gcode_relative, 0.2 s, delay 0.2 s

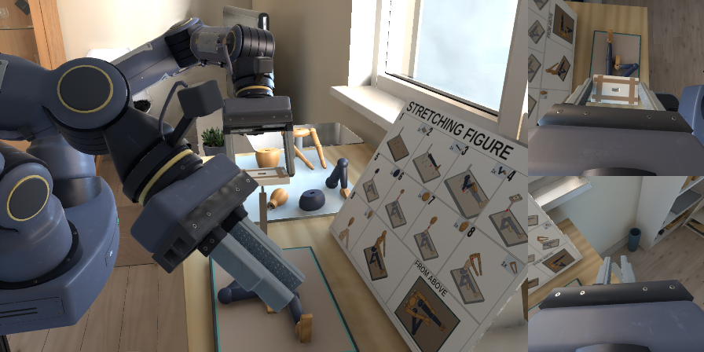R 393 -568 228, 65 -45 -61, -58 -82 -1, 17. L 448 -196 184, -4 -59 -80, -100 6 0, 83. Base. Camera 317 -891 462, 18 91 -38, 98 -20 -2

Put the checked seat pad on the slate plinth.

T2 G91 G1 X-0.3 Y0.5 Z-9.0 A0.0 B0.0 C0.0 S74.0
